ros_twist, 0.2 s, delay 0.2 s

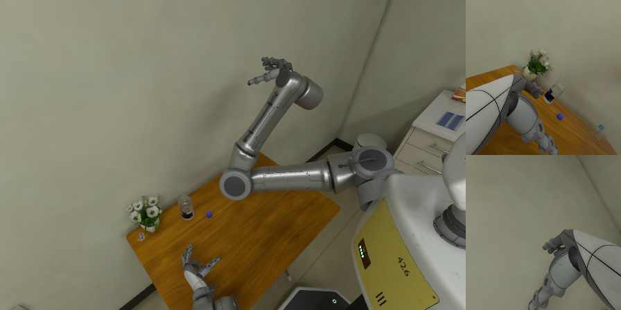R 408 -572 676, 84 -47 -25, -43 -88 20, 104, tips 9 -10 133, 25 112 135, 7 113 135, -11 113 131. L 593 -176 96, -29 -92 -25, -95 30 0, 104, tips 9 10 133, 26 -112 135, 6 -113 135, -11 -43 72. Camera 456 247 1017, 4 -74 -67, -100 -5 0

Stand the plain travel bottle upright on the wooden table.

right_twist: {linear: {x: 0.000, y: 0.000, z: 0.000}, angular: {x: 0.00, y: 0.00, z: 0.00}}
right_gripper: {position: 0.104}
right_thumb: {thumb_x: 0.000, thumb_y: 0.000, thumb_z: 0.000}
right_index: {index_x: 0.000, index_y: 0.000, index_z: 0.000}
right_middle: {middle_x: 0.000, middle_y: 0.000, middle_z: 0.000}
right_ring: {ring_x: 0.000, ring_y: 0.000, ring_z: 0.000}
left_twist: {linear: {x: 0.009, y: 0.009, z: -0.009}, angular: {x: 0.01, y: -0.02, z: 0.05}}
left_gripper: {position: 0.104}
left_thumb: {thumb_x: 0.000, thumb_y: 0.000, thumb_z: 0.000}
left_index: {index_x: 0.000, index_y: 0.000, index_z: 0.000}
left_middle: {middle_x: 0.000, middle_y: 0.000, middle_z: 0.000}
left_ring: {ring_x: 0.000, ring_y: 0.000, ring_z: 0.000}
